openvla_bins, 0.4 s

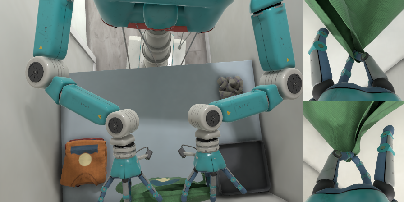R -62 269 657, 6 99 9, 2 8 -100, 0, tips 0 -8 120, 84 0 118, 0 4 117, -75 0 122. L 163 253 659, 11 99 9, -1 -9 100, 0, tips 0 3 124, 76 0 121, 0 -3 127, -85 0 118. Base. Camera 1932, 0 -13 -99

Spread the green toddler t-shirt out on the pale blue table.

128 128 128 128 128 128 0 128 128 128 128 128 128 128 128 128 128 128 128 127 128 128 128 128 128 1 128 128 128 128 128 128 128 128 128 128 128 128 128 128 128
